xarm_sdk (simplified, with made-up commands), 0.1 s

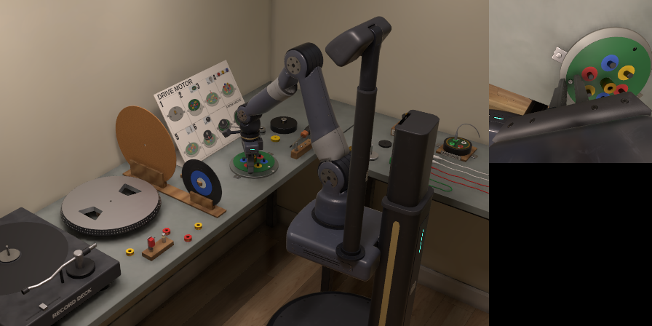R 443 -74 34, -1 0 -100, 65 -76 -1, 17. Base. Camera -624 1637 1261, 46 -72 -51, -84 -54 0
arm.set_servo_cartesian([442.5, -74.4, 33.6, -179.5, 0.4, 40.4])
arm.set_gripper_position(130)
base.move(0.0, 0.0, 0.0)

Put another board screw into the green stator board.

arm.set_servo_cartesian([442.4, -74.6, 36.3, -179.4, 0.3, 40.4])
